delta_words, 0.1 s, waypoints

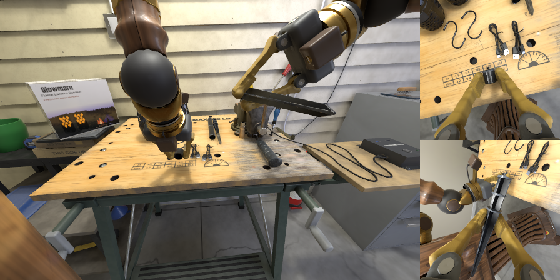R 58 45 241, -79 61 -2, 61 79 3, 9. L -85 197 311, -2 87 49, 100 0 4, 22. Camera 252, -1 46 89, 100 1 0

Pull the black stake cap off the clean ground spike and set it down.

R right 1 up 1 near 1 tipnear 1 ccw 1 tipright 1 close 9 L left 1 down 29 near 2 tipaway 0 close 22
